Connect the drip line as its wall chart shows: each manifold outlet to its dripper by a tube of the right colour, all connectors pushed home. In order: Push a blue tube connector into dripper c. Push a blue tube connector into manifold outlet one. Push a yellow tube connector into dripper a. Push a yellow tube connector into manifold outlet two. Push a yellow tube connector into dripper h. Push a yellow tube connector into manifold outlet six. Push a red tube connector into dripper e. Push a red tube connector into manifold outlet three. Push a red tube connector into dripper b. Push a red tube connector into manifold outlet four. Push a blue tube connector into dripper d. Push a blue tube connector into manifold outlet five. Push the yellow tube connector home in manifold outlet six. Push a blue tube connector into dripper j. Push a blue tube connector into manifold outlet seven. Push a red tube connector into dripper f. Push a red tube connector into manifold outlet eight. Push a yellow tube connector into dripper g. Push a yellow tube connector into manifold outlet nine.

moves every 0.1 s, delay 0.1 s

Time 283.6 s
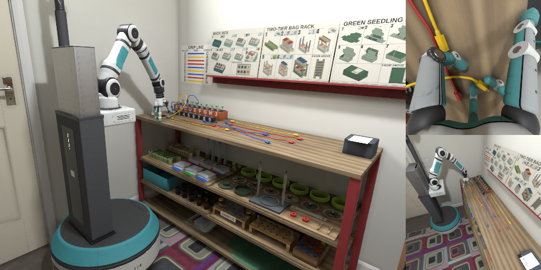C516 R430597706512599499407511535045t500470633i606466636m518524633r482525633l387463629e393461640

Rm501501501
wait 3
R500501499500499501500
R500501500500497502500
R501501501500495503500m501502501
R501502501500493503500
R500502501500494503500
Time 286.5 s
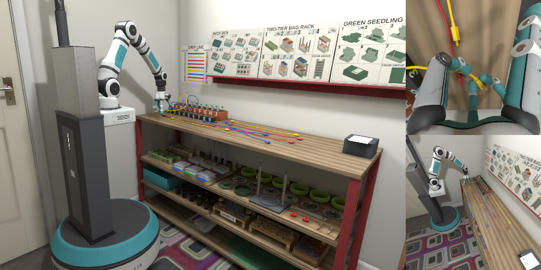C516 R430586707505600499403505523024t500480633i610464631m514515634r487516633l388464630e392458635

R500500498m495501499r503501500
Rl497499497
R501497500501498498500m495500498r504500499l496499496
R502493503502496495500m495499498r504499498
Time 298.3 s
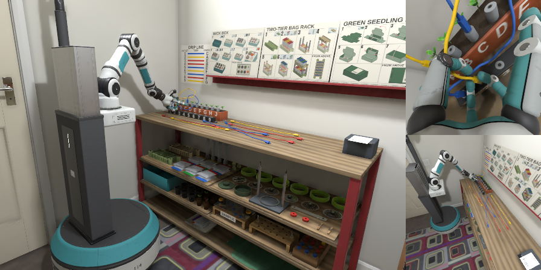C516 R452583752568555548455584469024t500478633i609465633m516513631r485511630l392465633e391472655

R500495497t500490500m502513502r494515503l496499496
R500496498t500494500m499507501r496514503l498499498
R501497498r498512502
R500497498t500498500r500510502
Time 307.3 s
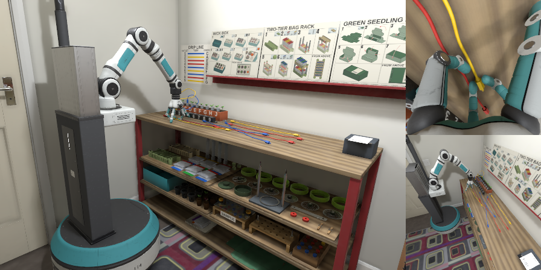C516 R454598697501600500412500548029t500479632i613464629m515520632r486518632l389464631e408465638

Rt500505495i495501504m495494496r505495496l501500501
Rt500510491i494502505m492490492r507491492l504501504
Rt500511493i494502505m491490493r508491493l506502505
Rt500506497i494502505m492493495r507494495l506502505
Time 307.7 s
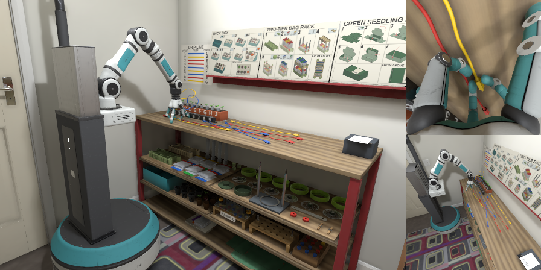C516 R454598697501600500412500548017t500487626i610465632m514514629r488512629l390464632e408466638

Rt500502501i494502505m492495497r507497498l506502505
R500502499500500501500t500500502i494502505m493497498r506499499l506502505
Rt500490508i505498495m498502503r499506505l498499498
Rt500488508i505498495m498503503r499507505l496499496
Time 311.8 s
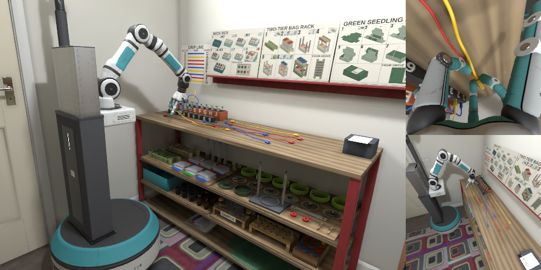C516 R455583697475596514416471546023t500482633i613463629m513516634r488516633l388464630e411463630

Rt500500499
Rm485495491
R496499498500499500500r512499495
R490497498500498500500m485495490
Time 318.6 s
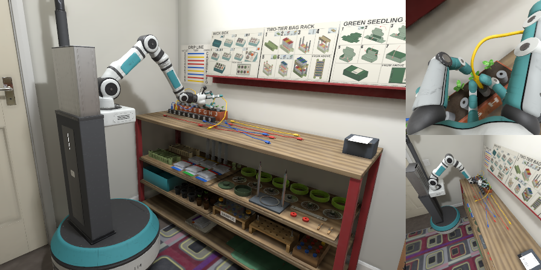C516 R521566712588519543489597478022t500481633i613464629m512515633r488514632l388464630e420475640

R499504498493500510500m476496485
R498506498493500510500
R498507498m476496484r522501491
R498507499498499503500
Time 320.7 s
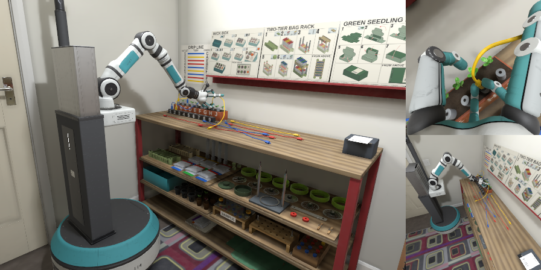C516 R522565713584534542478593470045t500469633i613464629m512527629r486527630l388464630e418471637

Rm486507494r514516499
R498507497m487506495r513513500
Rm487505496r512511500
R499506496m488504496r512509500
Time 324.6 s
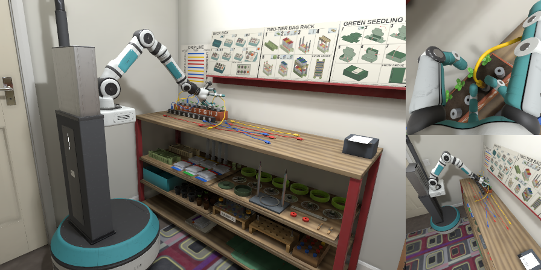C516 R523563712579549538458587474047t500469633i613464629m519525633r482526633l388464630e415468634

R502497499501501506500t500504500m497496500r503496500
Rt500507500r503496500
R500502497500500501500t500508500m497496500r503496500
Rm497496500r503496500
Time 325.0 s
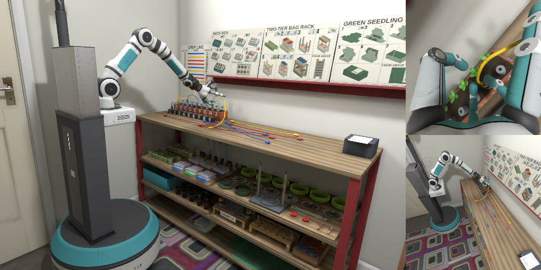C516 R523562712575555537451584476038t500474633i613464629m516522633r484522633l388464630e415467633

R500502497t500501499m499498499r501498499
R499503497t500504497i498501502m497496497r503496497l501500501
R499505497t500502500i499500500m498498500r501498500l499500499
R499506497t500503501m497496501r503496501
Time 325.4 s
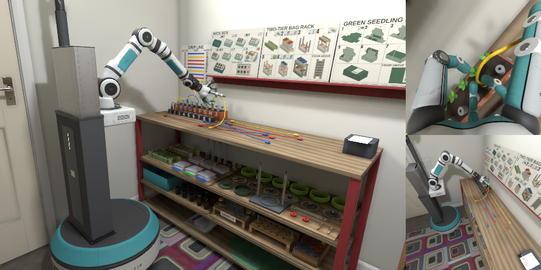C516 R523562712575555537451584476028t500479631i612464630m513518631r487518631l388464630e415467633

R499507497t500502501i501499499
R499508497t500504500m497496500r503496500
R498508498t500504501m497496500r503496500
R498508498t500504501r503497500
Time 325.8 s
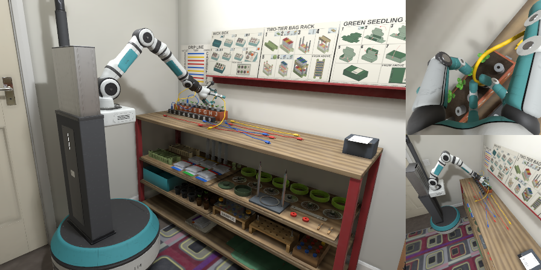C516 R522565712575555537451584476019t500483632i613463629m511514633r489514632l389464631e416468634

R499509498t500504497i498501501m496497497r503497498l500499499
R499510498t500509493i496502504m493494494r507494495l503500502
R499511498t500500501i501500499m498502502r502502502l497499497
R499511498r501505504l496499496
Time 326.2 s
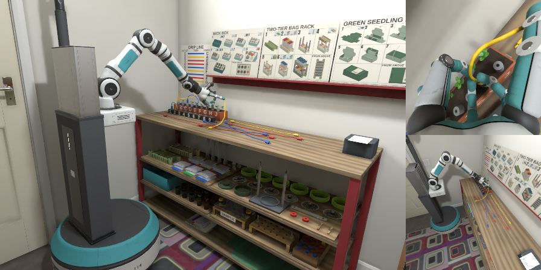C516 R522567712575555537451584476006t500490629i611464631m510506629r491506629l393465634e417469635

R499512498t500496504m498508505r500507505l496499496
R499514498i502499498m497509505r500508505l496499496
R499515498i503499497m497511506r500510506l496499496
R499515498t500500499m497513507r500512507l496499497
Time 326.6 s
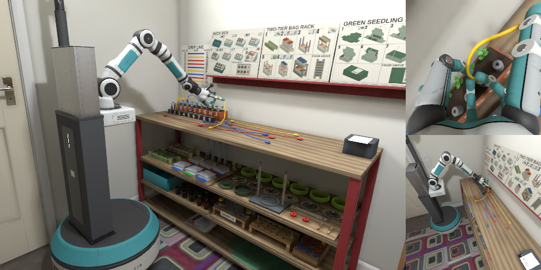C516 R521568712575555537451584476009t500485633i611464631m510504629r489504629l392465634e417469635

R500512499i501500498m497515508r501513508
Rm497516508r501514508l496499496
Ri502499498m497518509r502516509l497499497
Rm497519509r502517509
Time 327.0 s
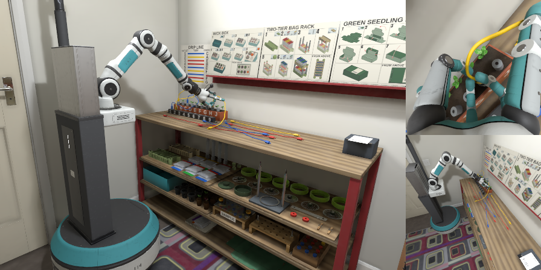C516 R521568712576554537451584476009t500486632i610465632m510504629r489504629l389464631e417469635

Rm497520509r502518509
Rm497521509r502519509
Ri500500499m498520510r502520509
Rm498521510r503520509
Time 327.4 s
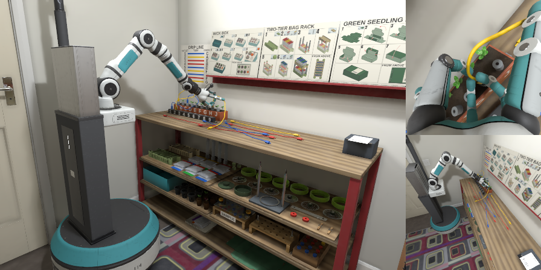C516 R521568712576554537451584476010t500486632i613463629m510506630r490507630l387464629e417469635

R500515498t500498500i501500499m499524510r502523509
R500513498t500494500i504499496m501528509r499527508
R500511498t500491500i504499496m504532508r497532507
R500510498t500490500m506536506r495535505
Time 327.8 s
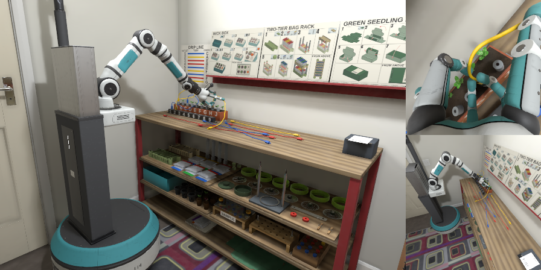C516 R522567712576554537451584476018t500482632i611464631m511511631r489512631l387464629e417469635

R500508498t500491501m507537505r495532504
R500496498501500499500m503520500r498518500
R499499498t500497500m501511499r499510499
R500497498m499490498r498490499
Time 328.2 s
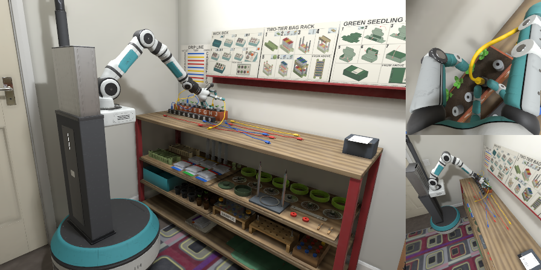C516 R521568712575555537450583476067t500471633i610464631m517546636r484545636l387464629e417469635

R500496498m498481498r499481498
R498497497m498482498r500482498
R496497495t500500501m500487498r501489498
R492496493
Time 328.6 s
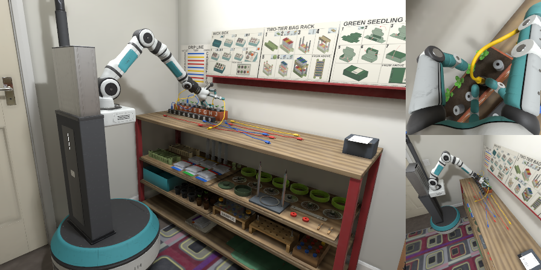C516 R521566712575555537451584476047t500471633i610464631m516528634r483527634l387464629e415467634

R488495490m501497499r500497499
R482493484
R478491479t500500499
R475488473
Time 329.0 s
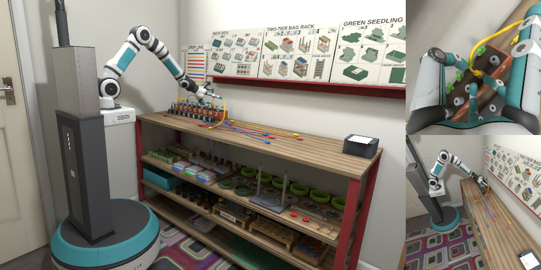C516 R514563707575554537451584476042t500471633i610464631m517524633r483524633l387464629e409462629

R473487468
R472486465501501500500
R473487466502502501500
R479490471506505503500
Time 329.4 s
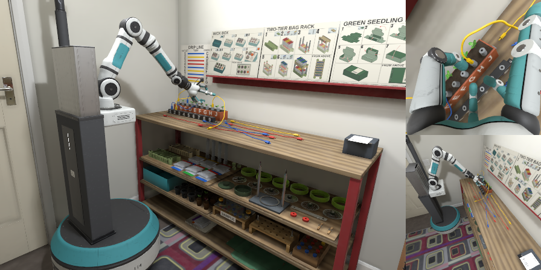C516 R501556694576554537451584477042t500471633i610464631m517524633r483523633l387464629e397453618

R486492478510509506500
R492494484514514508500
R496496488517516509500t500501500i502499498
R499498490518517509500i504499496m500499500r501499500
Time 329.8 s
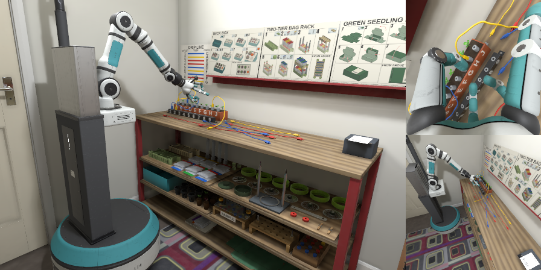C516 R495552687577555534442581500042t500471633i610464631m517524633r483523633l387464629e391450613

R500498490518518508500
R500499489519518508500i503499497
R501499489519518508500
R502500489518518508500
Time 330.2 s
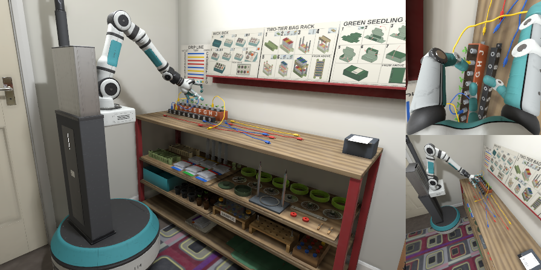C516 R495551683578555529438568539040t500472633i611464631m517523633r484522633l387464629e390450611

R501500489518518508500
R502501488518518508500
R502501487518519507500
R503501487518519507500
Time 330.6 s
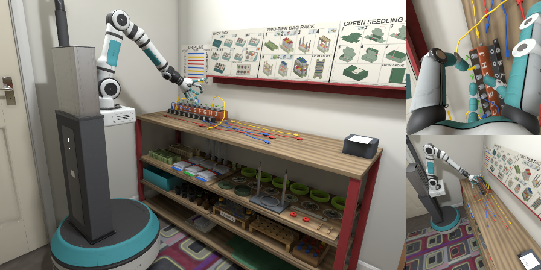C516 R495550678579557523447546571040t500472633i611464631m517523633r484522633l387464629e389449610

R502502488518519507500
R503502488518519506500
R503502488518519506500
R504501487518519506500
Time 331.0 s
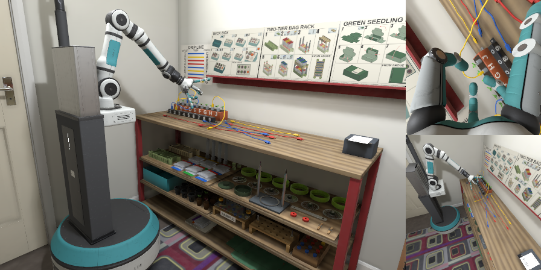C516 R496551673579559515468519593040t500472633i611464631m517523633r484522633l387464629e388449610

R504502487517519506500
R503502488517520505500
R503502488517520505500
R504503488517520505500
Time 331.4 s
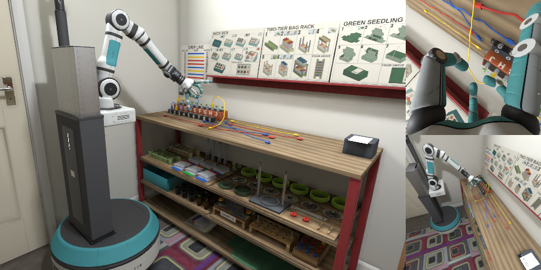C516 R497551668578562508497491600040t500472633i611464631m517523633r484522633l387464629e389449610

R504503488517520505500
R504503488517521504500
R504503487517521504500
R504503488517521504500
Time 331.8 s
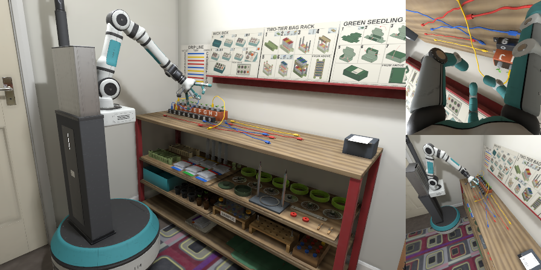C516 R499552663576565501529466590040t500472633i611464631m517523633r484522633l387464629e390449610

R505503488516521504500
R505504488516521503500
R505504488516521503500
R504503488515521503500
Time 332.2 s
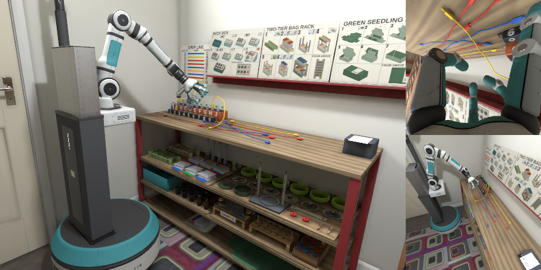C516 R500553659572569495553450569040t500472633i611464631m517523633r484522633l387464629e391450610

R504503488515522503500
R504504488515523503500
R505505488515522502500
R505504488514522502500
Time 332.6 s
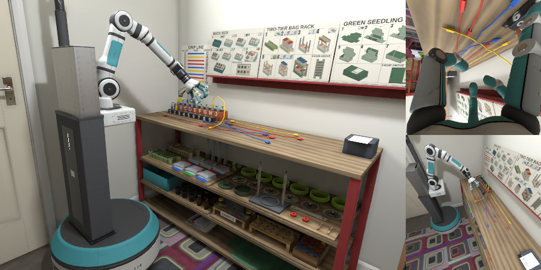C516 R502555653566574487574439529040t500472633i611464631m517523633r484522633l387464629e394451611

R504503489514523502500
R504504489514523502500
R505505489514523502500
R505505489514523502500
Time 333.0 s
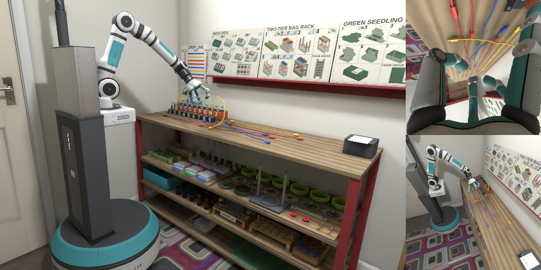C516 R503557649559579482578439489040t500472633i611464631m517523633r484522633l387464629e397452612

R505504489513523502500
R504505489513523503500
R504505489513523502500
R505505489512524502500
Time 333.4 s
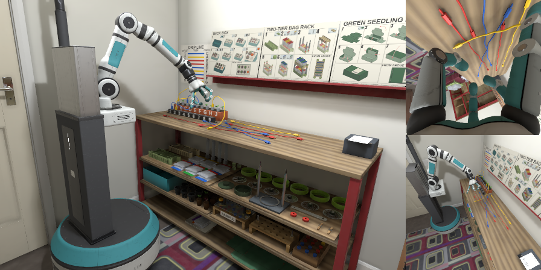C516 R505559644549585480569448450040t500472633i611464631m517523633r484522633l387464629e400453612

R505505490512524502500
R505506490512524503500
R504506490512524503500
R504506491511524502500
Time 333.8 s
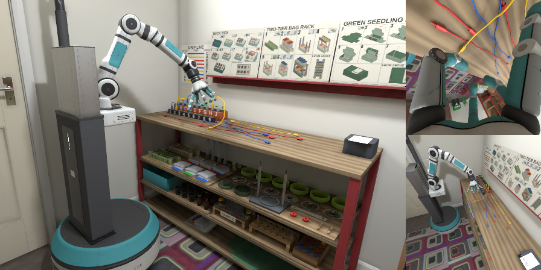C516 R506561640539590479546461420040t500472633i611464630m517523633r484522633l387464629e405454612

R504506490511524503500
R504506491511524503500
R504507491511524503500
R504506492510525504500
